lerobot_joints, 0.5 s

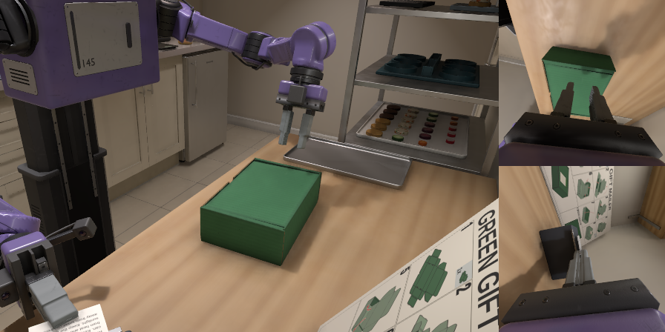R joints 111 68 13 113 -68 90 31, 529 -444 86, 97 -26 0, 0 0 100, 0. L joints 68 34 117 87 50 106 109, 564 96 140, 3 -34 -94, 100 9 0, 31. Torso joints 817. Base. Camera 868 -621 443, -45 79 -43, 86 51 4
{"right_j1.pos": 110.8, "right_j2.pos": 67.9, "right_j3.pos": 13.4, "right_j4.pos": 112.6, "right_j5.pos": -68.3, "right_j6.pos": 90.4, "right_j7.pos": 31.0, "right_grip.pos": 0, "left_j1.pos": 68.1, "left_j2.pos": 34.0, "left_j3.pos": 117.3, "left_j4.pos": 87.2, "left_j5.pos": 49.8, "left_j6.pos": 105.5, "left_j7.pos": 109.3, "left_grip.pos": 33, "t1.pos": 817.4, "forward.pos": 0.0, "left.pos": 0.0, "turn_left.pos": 0.0}

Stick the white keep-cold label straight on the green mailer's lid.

{"right_j1.pos": 129.8, "right_j2.pos": 77.1, "right_j3.pos": 3.5, "right_j4.pos": 124.2, "right_j5.pos": -76.0, "right_j6.pos": 70.8, "right_j7.pos": 32.5, "right_grip.pos": 0, "left_j1.pos": 68.3, "left_j2.pos": 34.0, "left_j3.pos": 117.3, "left_j4.pos": 87.0, "left_j5.pos": 49.8, "left_j6.pos": 105.6, "left_j7.pos": 109.2, "left_grip.pos": 33, "t1.pos": 816.3, "forward.pos": -0.1, "left.pos": 0.0, "turn_left.pos": 0.0}
